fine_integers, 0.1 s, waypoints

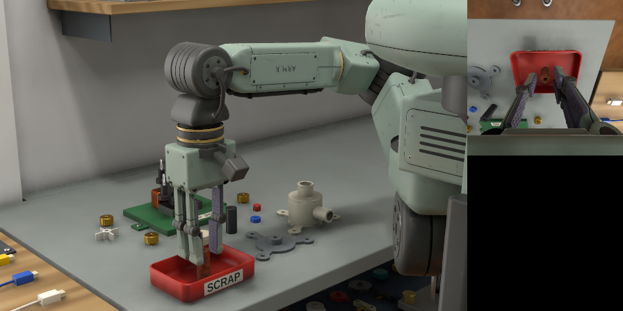R 519 133 56, 0 0 -100, 0 100 0, 32. Camera -213 703 444, 73 -63 -27, -65 -76 -1
51896,13316,5624,34,-31398,8,3154

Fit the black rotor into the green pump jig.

52654,12663,8621,42,-31439,26,3156
